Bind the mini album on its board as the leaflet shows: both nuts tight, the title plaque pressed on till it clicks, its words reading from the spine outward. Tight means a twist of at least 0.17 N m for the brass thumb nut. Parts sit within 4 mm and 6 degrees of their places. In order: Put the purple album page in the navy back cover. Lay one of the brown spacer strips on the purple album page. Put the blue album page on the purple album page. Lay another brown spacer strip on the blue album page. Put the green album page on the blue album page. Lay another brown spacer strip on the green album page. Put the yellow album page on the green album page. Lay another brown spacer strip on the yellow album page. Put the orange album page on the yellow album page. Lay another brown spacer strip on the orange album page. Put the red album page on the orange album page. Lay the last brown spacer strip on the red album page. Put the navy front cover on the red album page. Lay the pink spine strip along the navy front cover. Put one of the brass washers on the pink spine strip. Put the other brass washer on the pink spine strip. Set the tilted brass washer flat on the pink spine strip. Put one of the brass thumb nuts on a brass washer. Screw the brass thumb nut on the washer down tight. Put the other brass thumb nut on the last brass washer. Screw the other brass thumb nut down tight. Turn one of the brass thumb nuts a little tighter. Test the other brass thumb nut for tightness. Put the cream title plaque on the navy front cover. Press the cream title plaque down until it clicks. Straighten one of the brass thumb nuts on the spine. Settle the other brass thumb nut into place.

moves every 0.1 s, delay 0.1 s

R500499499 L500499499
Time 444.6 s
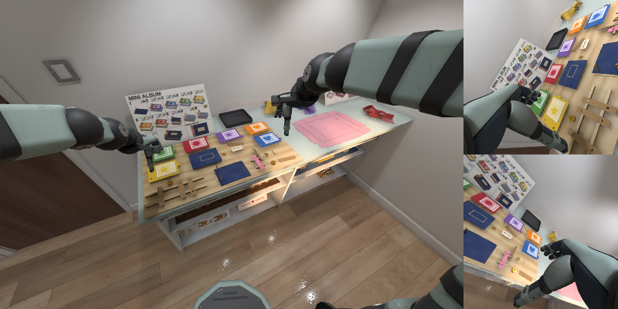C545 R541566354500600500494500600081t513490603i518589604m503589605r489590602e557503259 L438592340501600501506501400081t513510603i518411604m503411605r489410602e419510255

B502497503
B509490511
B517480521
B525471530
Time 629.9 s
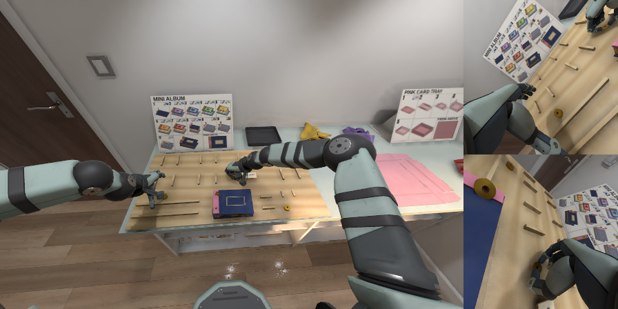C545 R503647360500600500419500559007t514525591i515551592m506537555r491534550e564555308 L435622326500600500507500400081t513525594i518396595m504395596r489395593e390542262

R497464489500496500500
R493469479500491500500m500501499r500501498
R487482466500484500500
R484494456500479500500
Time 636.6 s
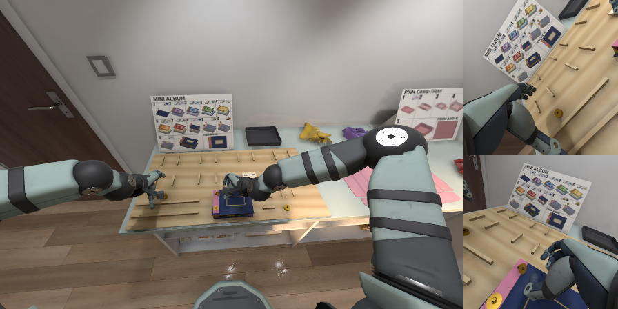C545 R493631333447585495492500600019t514517591i514561592m505536562r491534555e575547303 L435621326500600500507500400081t513525594i518396595m504395596r489395593e389542262

R488514498
R490513499501500500500
R494510499
R497505498
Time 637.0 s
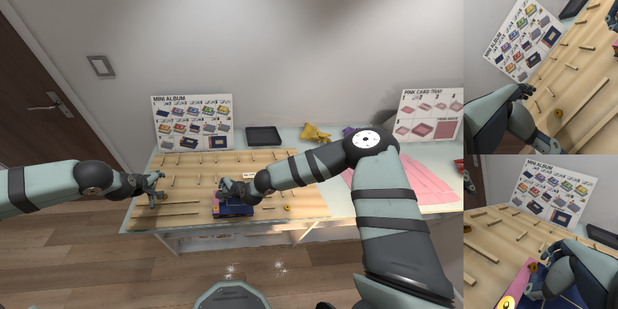C545 R488636333447585496493500600019t514517591i514561592m505536562r491534555e569551306 L435622326500600500507500400081t513525594i518396595m504395596r489395593e390542262

hold
hold
hold
Rt500504500i500496500
Rt500505500i500495500
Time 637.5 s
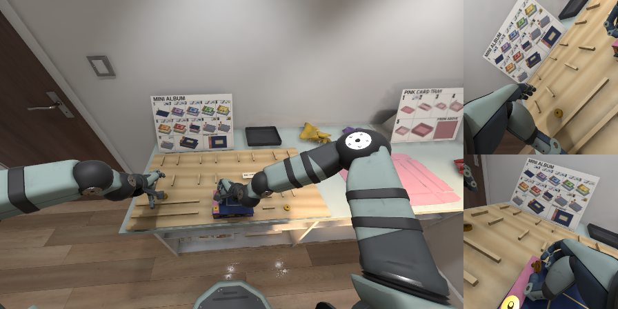C545 R487638333447585496493500600019t514517591i514561592m505536562r491534555e567552306 L435621326500600500507500400081t513525594i518396595m504395596r489395593e390542262

Ri500495500
Ri501495500
Ri501495500
R501500500t501502500i501495500
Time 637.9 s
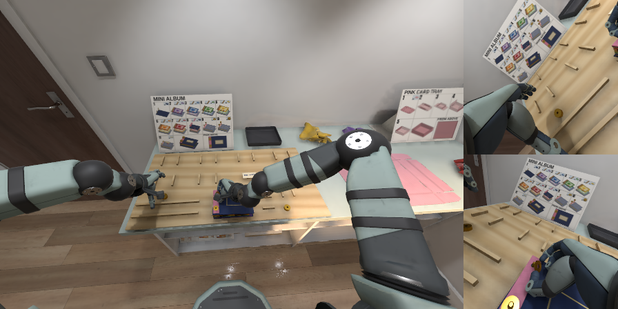C545 R487638333447585496493500600012t514522591i514557592m505536562r491534555e567552306 L435622326500600500507500400081t513525594i518396595m504395596r489395593e390542262

Rt500503500i500495500
Rt500503500i500495500
Rt500499499i500499499
Rt500501498i500497498m500500499r500500499
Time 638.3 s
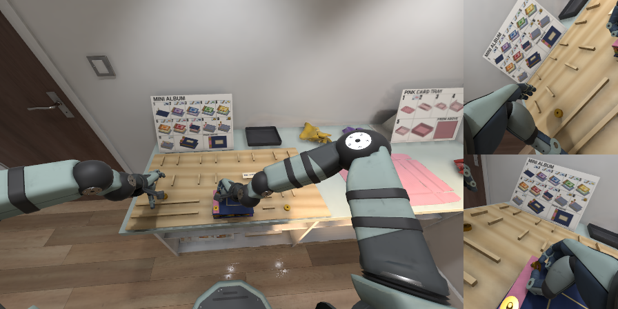C545 R487638333447585496493500600007t514524591i515551592m505536562r491534555e568552306 L435622326500600500507500400081t513525594i518396595m504395596r489395593e390542262

Rt501503498i501497497m500500497r500500497
hold
Rt501504499i501496499m500500497
R500499499t500504499m500500497r500500498
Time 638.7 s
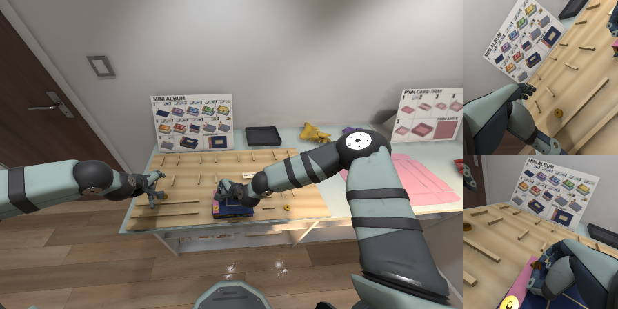C545 R487638333447585496493500600007t515524590i515551591m505536560r491534553e568552306 L435622326500600500507500400081t513525594i518396595m504395596r489395593e390542262

Ri501495498r500500498
Rm501500497r500500498
hold
Rm500500498r500501498
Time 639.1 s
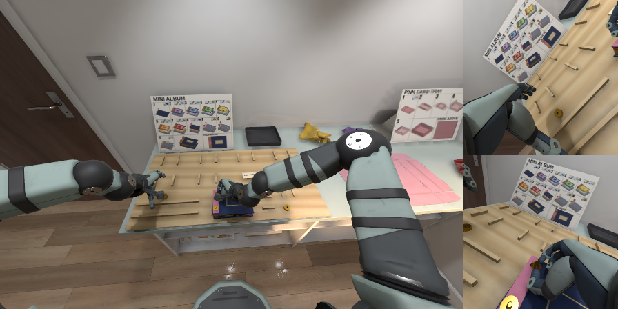C545 R487638333447585496493500600007t514524591i516551592m505536557r492534551e567552306 L435621326500600500507500400081t513525594i518396595m504395596r489395593e390542262

hold
R501498499i500495498m500501498r500501498
R502495499
R502491499500499500500
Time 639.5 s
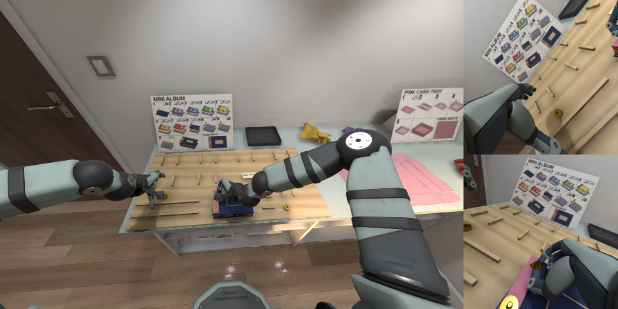C545 R487638333447585496493500600007t514524591i516551592m505536555r491535549e568552306 L435621326500600500507500400081t513525594i518396595m504395596r489395593e390542262

R501487499501498499500m500501499r500501499
R501488500504492497500
R500494500506485494500
R500497500508479491500
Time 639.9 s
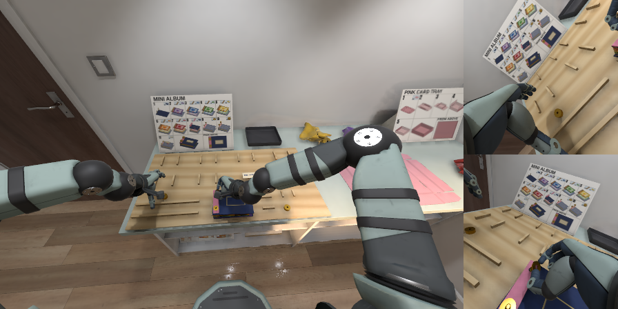C545 R487633333450586496487497599008t514524591i515551592m506538553r491536547e569548305 L435621326500600500507500400081t513525594i518396595m504395596r489395593e390542262

R498497500511474489500
R498497499512471489500
R498498498512471488500e499496499
R498498499512470488500
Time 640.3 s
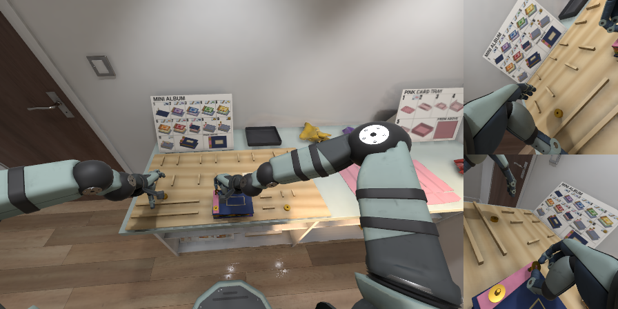C545 R487633333464593493456489589008t514524591i515551592m506538553r491536547e569546304 L435621326500600500507500400081t513525594i518396595m504395596r489395593e390542262

R498498499512470488500
R498498498512470488500
R497498498512471488500
R498498498512471488500
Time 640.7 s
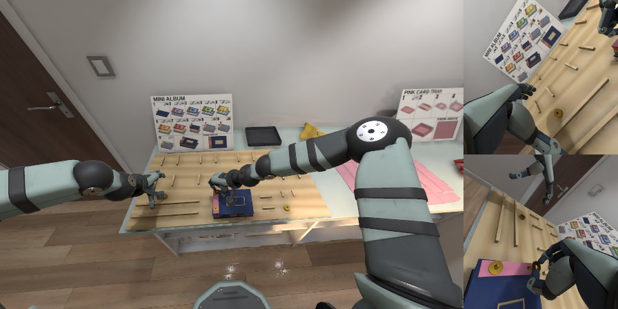C545 R486632333486599500416488552008t514524591i515551592m506538553r491536547e566542303 L435622326500600500507500400081t513525594i518396595m504395596r489395593e390542262

R498498498512472489500
R499499498510476490500
R499499498508481492500
R500499498505486495500
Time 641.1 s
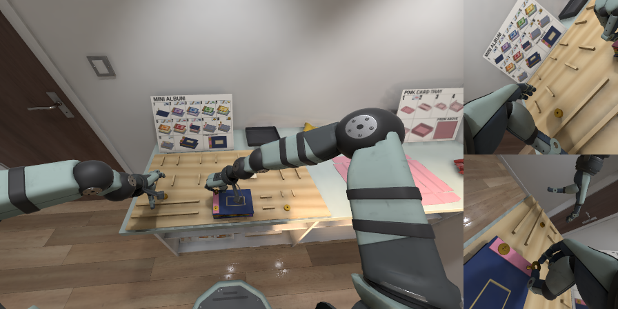C545 R486632333500599515401499512008t514524591i515551592m506538553r491536547e558538302 L435622326500600500507500400081t513525594i518396595m504395596r489395593e390542262

R500499498503491496500
R501499499503494497500
R501499499502496499500
R501499499501498500500
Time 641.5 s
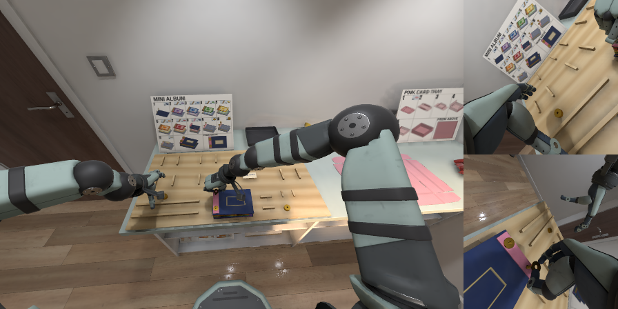C545 R485632333504598521400505497008t514524591i515551592m506538553r491536547e555536301 L435622326500600500507500400081t513525594i518396595m504395596r489395593e390542262

R501500499
R501500499500499499500
hold
R501499499501500500500
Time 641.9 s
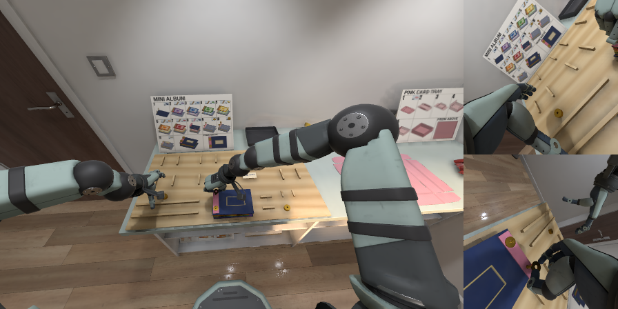C545 R485632333504597522400506493008t514524591i515551592m506538553r491536547e554536301 L435622326500600500507500400081t513525594i518396595m504395596r489395593e390542262

hold
hold
hold
R501501500498500499500
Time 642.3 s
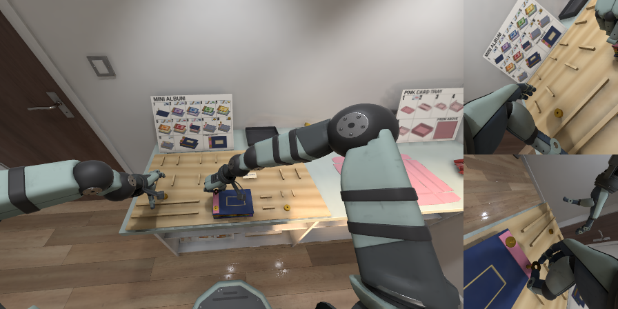C545 R486632333505597523400506493008t514524591i515551592m506538553r491536547e554536300 L435622326500600500507500400081t513525594i518396595m504395596r489395593e390542262

R500502500495500499500
R499504501491500498500
R499505502489501497500
R499505501491501497500t500506497i501494498
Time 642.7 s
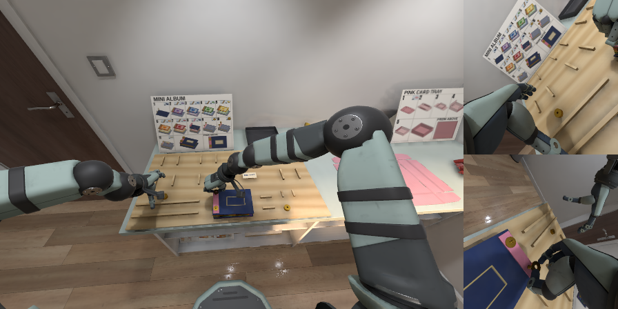C545 R485633333507599515401508493007t514524591i515551592m506538553r491536547e553538302 L435622326500600500507500400081t513525594i518396595m504395596r489395593e390542262

R500503500494500498500
R500502499
R501503499
R501504499
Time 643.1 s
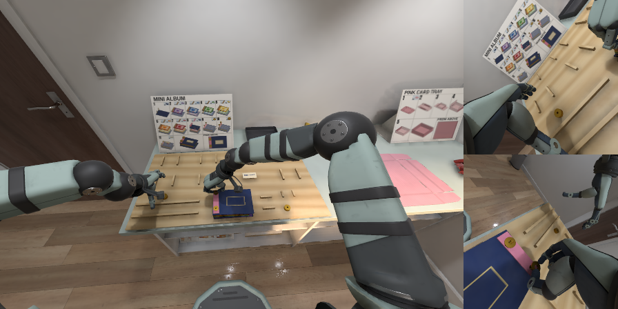C545 R485635333510599506401510493007t514525591i515551593m506538553r491536547e551541303 L435622326500600500507500400081t513525594i518396595m504395596r489395593e390542262

R501505499
R501505499
R501504500
hold
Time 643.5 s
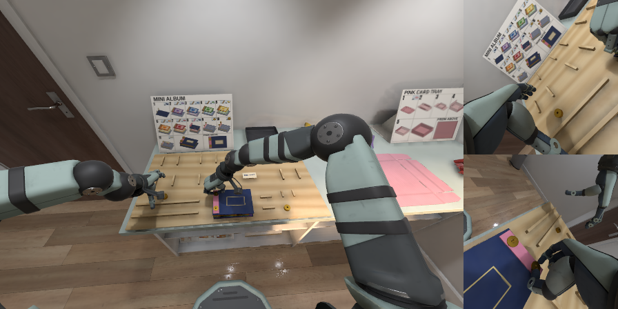C545 R485637333510599506401510493007t514525591i515551593m506538553r491536547e550542304 L435622326500600500507500400081t513525594i518396595m504395596r489395593e390542262

R501500499
hold
hold
Rt500502499i500497498
R501499499t501500500i500499500
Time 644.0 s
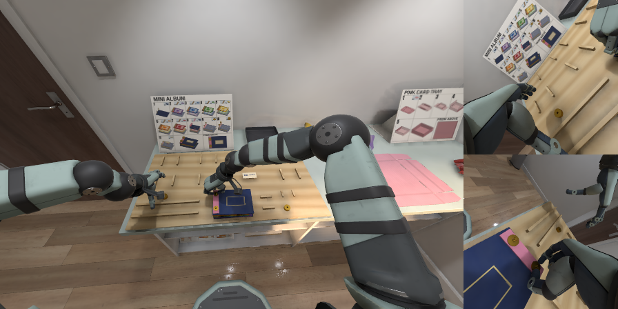C545 R485638333510599506401510493007t514525591i515551593m506538553r491536547e550542304 L435622326500600500507500400081t513525594i518396595m504395596r489395593e390542262

R501498499t500499500i500501500
R501497499
R501494499t500498500i500502500
R501491499t499496500i499506499m500499504r500499503
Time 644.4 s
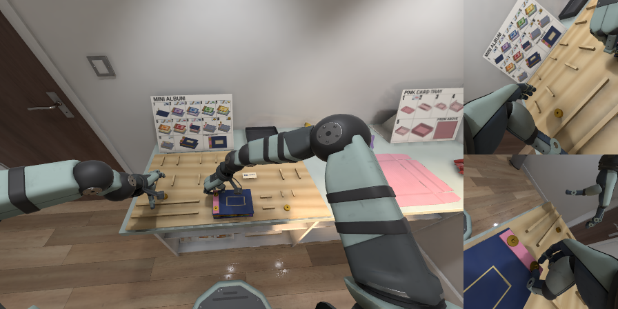C545 R485637333510599506401510493008t514524591i515552593m506538553r491536547e550542304 L435622326500600500507500400081t513525594i518396595m504395596r489395593e390542262

R501490499t499493501i499508499m500500505r500499504
R501491499t499494500i499507499m500500505r500499504
R501494499t500498500m500500505r500499505
Rm500499504
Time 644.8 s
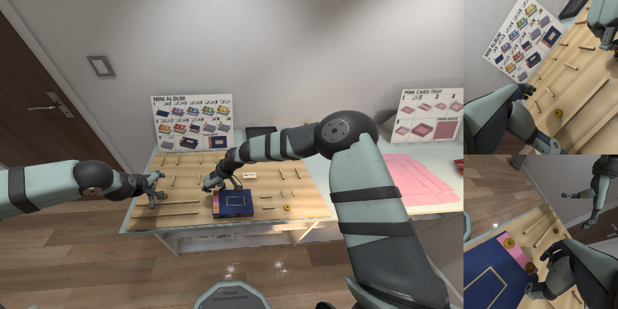C545 R485633333510599506401510493019t513517591i514559592m506538558r492535551e551540303 L435622326500600500507500400081t513525594i518396595m504395596r489395593e390542262

Rm500499504r500499503
hold
Rr500500501
Rt500498503i500503505m500500504
Rt501491510i501512512m499503519
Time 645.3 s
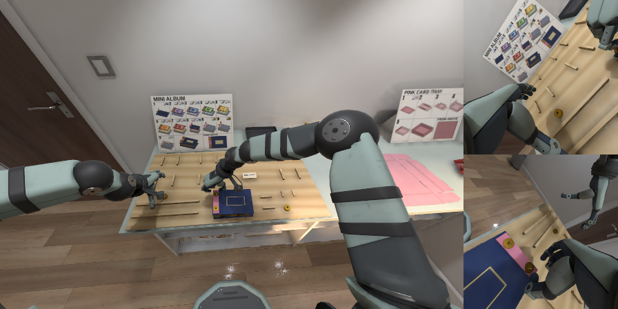C545 R485633333510599506401510493018t514518591i514560592m506537562r492534555e551539302 L435622326500600500507500400081t513525594i518396595m504395596r489395593e390542262

Rt501480513i502522513m498521536
Rt501476509i504523507m499541537
Rt499481503i505514502m500549524
Rt498490500i505507499m502533508
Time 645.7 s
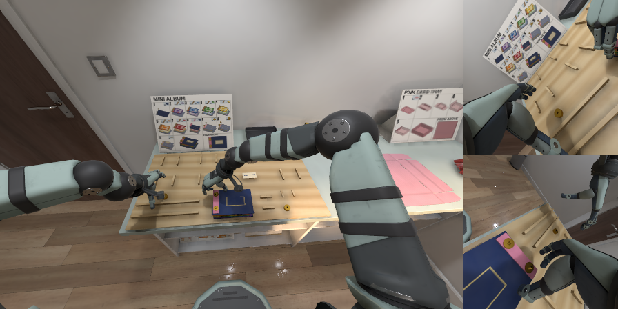C545 R485633333510599506401510493063t515497604i516584605m503562602r492534555e551539302 L435622326500600500507500400081t513525594i518396595m504395596r489395593e390542262

Rt498495500m502518501
Rt499497500m501507500
hold
R502499499t500503501i500500499m500498500
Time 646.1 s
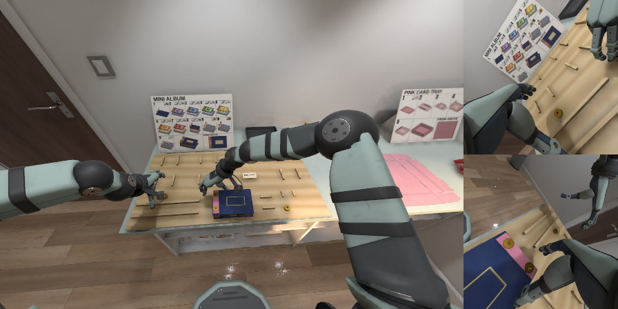C545 R485633333510599506401510493081t513490603i520586605m505589605r492534555e551539302 L435622326500600500507500400081t513525594i518396595m504395596r489395593e390542262

R507499498t500506501i500497500m500493500e507503502
R515499497t500509501i500494500m500490500
R528500496499500501500t500511501i500493499m500489500
R540499496499500502500t500511500m500489500
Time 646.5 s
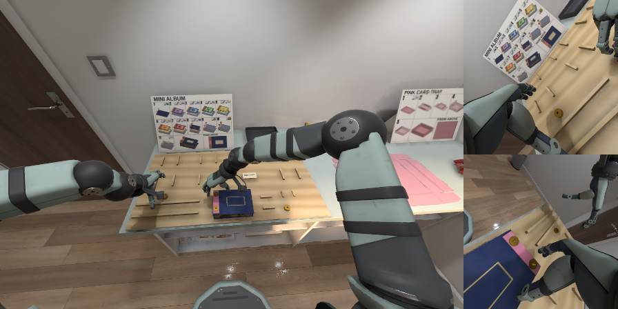C545 R489633333510599506401510493071t513497605i520579607m505581605r492534555e554539302 L435622326500600500507500400081t513525594i518396595m504395596r489395593e390542262

R549499494499500502500t500511500i500495499m500489500
R555500492498500502500t500510500i500493500m500501500
R555499493499500502500t500510500i500490500
R555500494499500502500t500503500i500491500
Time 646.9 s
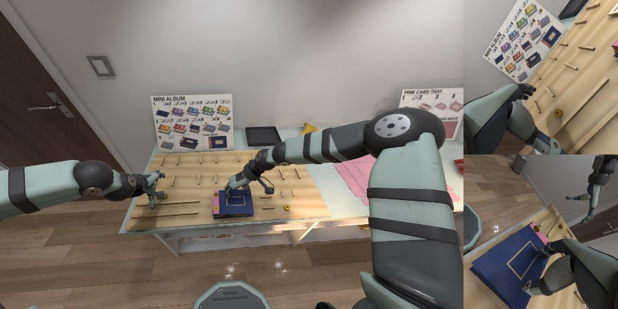C545 R511633331506600504400507493051t513509605i520571606m505574606r492534555e570537299 L435622326500600500507500400081t513525594i518396595m504395596r489395593e390542262

R555500494499500502500t500503500i500496500
R555499494499500502500t500499500m500499500
R554499493498500501500t500504500i500499500m500496500r500500499e534503481
R552500493498500501500t500499500i500498500m500499500r500499500
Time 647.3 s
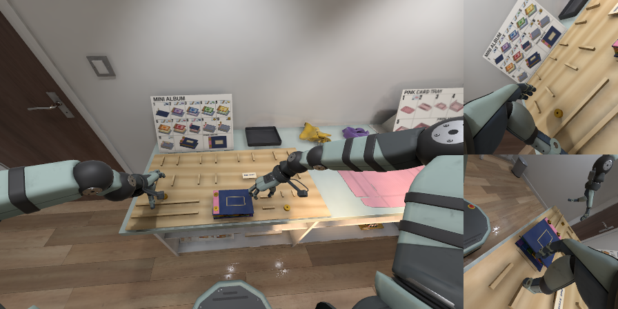C545 R535633328503600502400503493047t513512605i520565606m505579605r492534555e587535291 L435622326500600500507500400081t513525594i518396595m504395596r489395593e389542262

R545500495499500502500t500502500m500497500
R536499496m500494500r500500501
R526499497m500491500
R516499498499500500500m500489500
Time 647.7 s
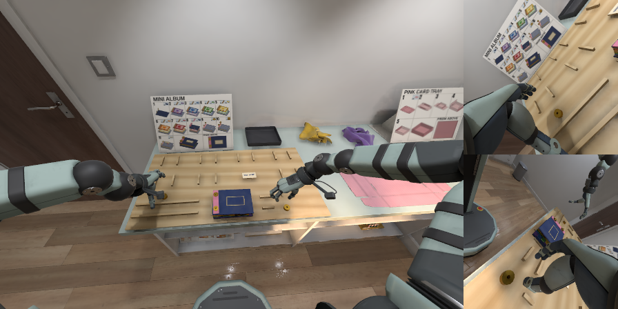C545 R553633326501600501400501493042t513514605i520564606m505573606r492533555e598537284 L434621326500600500507500400081t513525594i518396595m504395596r489395593e389542262

R510500498t500503499i500498499m500500499
R507500498t500508498i500496499m500500499r500500498
R504499499t499500500i500501500m500497500r500500499
R502499499t500501500i500500501m500496500
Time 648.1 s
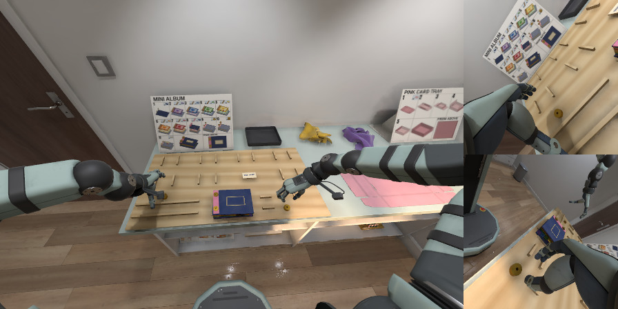C545 R557633326500600500400500493034t513519604i520561605m505569605r492534555e600537282 L434622326500600500507500400081t513525594i518396595m504395596r489395593e389542262

R501499499t500496501i500502501m500496501r500500501
R501499499i500501500
R501500499
hold
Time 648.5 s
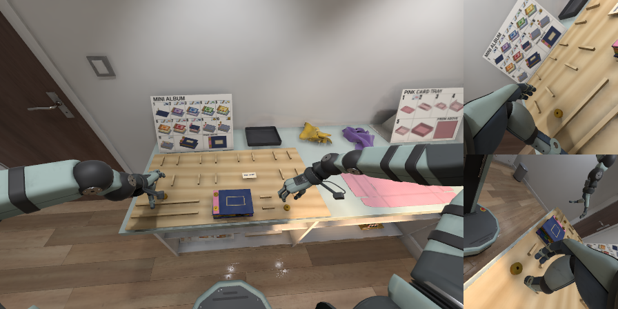C545 R558633326501600500400501493035t513516605i520563606m505564606r492534555e600537282 L434622326500600500507500400081t513525594i518396595m504395596r489395593e389542262

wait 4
R499499499
hold
hold
hold
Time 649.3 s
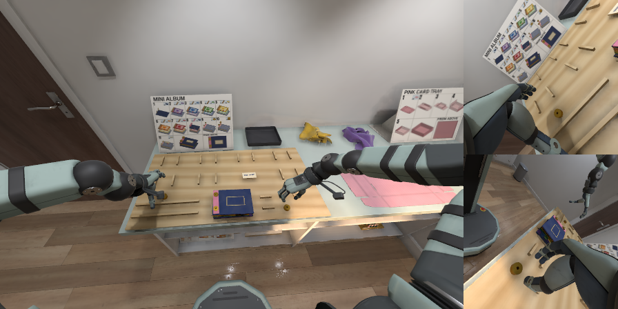C545 R558633326501600500400501493036t513515605i520563605m505564606r492534555e600537282 L434622326500600500507500400081t513525594i518396595m504395596r489395593e389542262

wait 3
R499505496
R499511494
R500518494501500501500
R500522494
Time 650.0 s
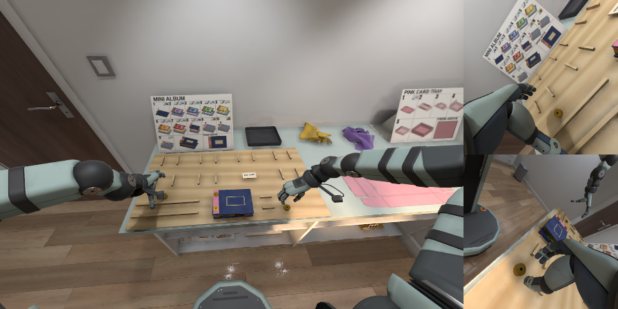C545 R557637325500600500400500493036t513515605i520563605m505564606r492534555e601538283 L434622326500600500507500400081t513525594i518396595m504395596r489395593e389542262

R500520495
R499514498
R499507499
hold
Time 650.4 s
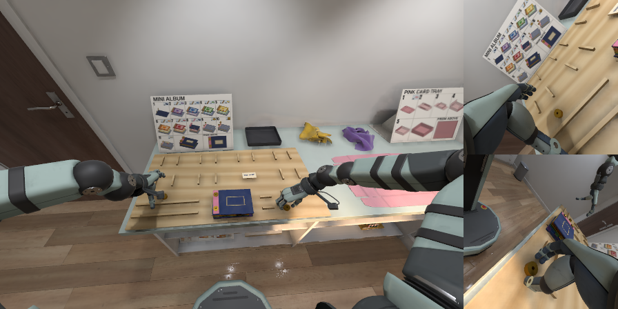C545 R557645323500600500400500493036t513515605i520564605m505564606r492534555e601542286 L434622326500600500507500400081t513525594i518396595m504395596r489395593e389542262

hold
hold
R500501499
R500502499
R500503500
